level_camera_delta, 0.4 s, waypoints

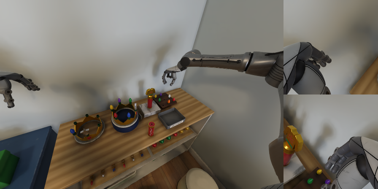R 200 365 619, 1 100 -1, -73 1 68, 31, tips 15 27 134, 26 74 136, 7 74 135, -11 43 71. L -539 270 344, 0 100 0, 12 0 -99, 104, tips 9 10 133, 25 -112 135, 6 -113 135, -11 -113 131. Base. Camera 612, 0 61 79, 100 0 0

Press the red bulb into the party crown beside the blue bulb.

R599590549500500500501t500500500i500500500m500501500r500500499 L500500500
